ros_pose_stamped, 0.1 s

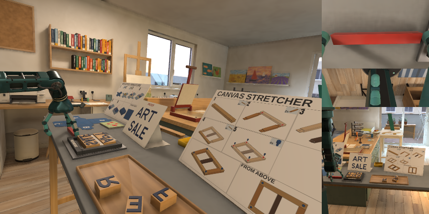R 404 245 22, 0 0 -100, -16 -99 0, 136, tips 0 -91 149, 80 46 149, -40 23 153. Base. Camera 587 -611 271, 32 94 -14, 95 -32 7
pose: {position: {x: 0.4044, y: 0.2445, z: 0.0218}, orientation: {x: 0.997, y: -0.082, z: 0.002, w: 0.002}}
gripper: {position: 0.1363}
thumb: {thumb_x: 0.0000, thumb_y: -0.0910, thumb_z: 0.1489}
index: {index_x: 0.0799, index_y: 0.0461, index_z: 0.1486}
middle: {middle_x: -0.0399, middle_y: 0.0231, middle_z: 0.1526}
base: {forward: 0.0000, left: 0.0000, turn_left: 0.000}

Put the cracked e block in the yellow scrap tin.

pose: {position: {x: 0.4045, y: 0.2446, z: 0.0297}, orientation: {x: 0.997, y: -0.082, z: 0.002, w: 0.002}}
gripper: {position: 0.1395}
thumb: {thumb_x: 0.0000, thumb_y: -0.0930, thumb_z: 0.1489}
index: {index_x: 0.0824, index_y: 0.0478, index_z: 0.1478}
middle: {middle_x: -0.0395, middle_y: 0.0232, middle_z: 0.1525}
